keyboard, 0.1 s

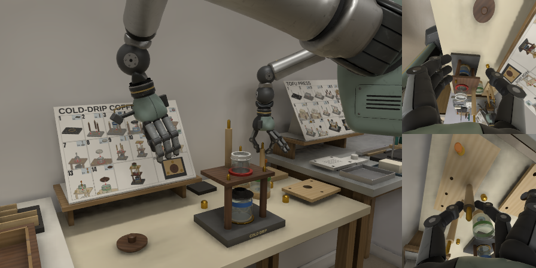R 260 322 1260, -1 100 1, 88 1 -48, 18, tips 0 -19 145, 23 101 130, 0 17 146, -23 102 130. L -106 193 761, 22 97 14, -53 0 85, 66, tips 0 43 145, 23 -41 146, 0 -41 147, -23 -41 146. Base. Camera 466, 0 20 98, 100 1 0

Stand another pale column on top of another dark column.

R> a1 r1 x16 thumb 0 2 0 index 0 -1 1 ring 0 -1 1
